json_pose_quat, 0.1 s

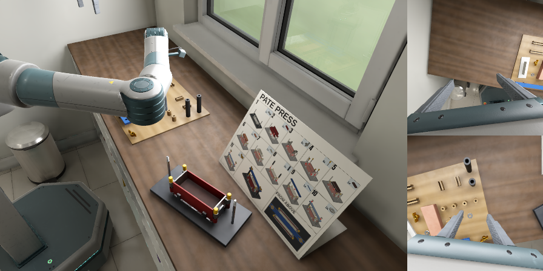R 537 -389 112, 0 -1 -100, -64 -77 0, 70. L 676 257 292, 0 0 -100, 0 -100 0, 128. Base. Camera -72 -1119 795, 56 48 -68, 65 -76 0
{"right": {"position": [0.537, -0.389, 0.112], "rotation": [0.003, 0.940, -0.341, 0.001], "gripper": 0.070}, "left": {"position": [0.676, 0.257, 0.292], "rotation": [0.001, -1.000, -0.001, 0.001], "gripper": 0.128}, "base": [0.000, 0.000, 0.000]}

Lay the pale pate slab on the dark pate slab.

{"right": {"position": [0.558, -0.310, 0.108], "rotation": [0.002, 0.964, -0.266, 0.000]}, "left": {"rotation": [0.000, -1.000, -0.001, 0.001]}}
